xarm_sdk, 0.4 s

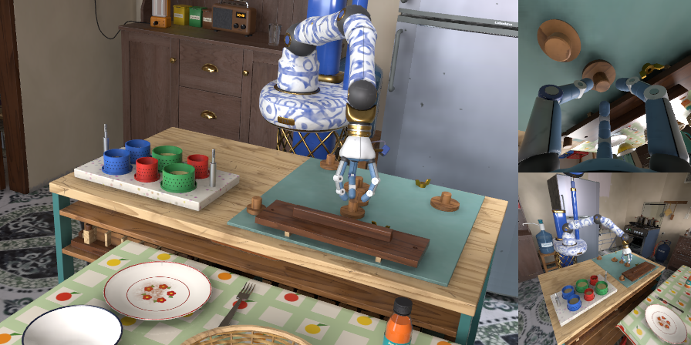R 606 395 62, 26 12 -96, 86 41 29, 39, tips 0 -28 146, 24 14 147, -24 14 147. Base. Camera 2034 784 698, -84 -39 -38, -44 90 6
arm.set_servo_cartesian([606.3, 394.9, 62.4, 163.4, 0.3, 115.5])
arm.set_gripper_position(235)
arm.move_thumb(0.0, -27.8, 146.4)
arm.move_index(23.7, 13.7, 146.6)
arm.move_middle(-24.0, 13.7, 146.7)
base.move(0.0, 0.0, 0.0)

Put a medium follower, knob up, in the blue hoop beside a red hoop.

arm.set_servo_cartesian([604.6, 394.3, 46.0, 163.3, 0.4, 115.3])
arm.set_gripper_position(238)
arm.move_thumb(0.0, -28.1, 146.5)
arm.move_index(24.1, 14.0, 146.4)
arm.move_middle(-24.1, 13.8, 146.5)
